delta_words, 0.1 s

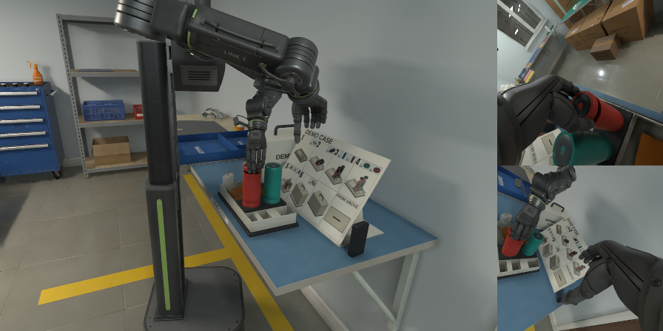R 134 176 698, 9 98 18, 45 -20 87, 72, tips 12 -3 105, 17 81 105, 3 81 105, -10 81 102, -23 82 89. L 23 360 940, 4 100 -2, 11 1 99, 52, tips 13 -12 105, 17 -77 107, 4 -76 105, -10 -71 102, -23 -73 91. Base. Camera 1357, 1 36 93, 100 -3 0

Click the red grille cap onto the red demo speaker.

R right 0 tipaway 0 close 1t500500500i500500500m500500500r500500500l500500500 L down 6 tipaway 0 close 16t503462487i498519500m501523495r500500500 B500500500
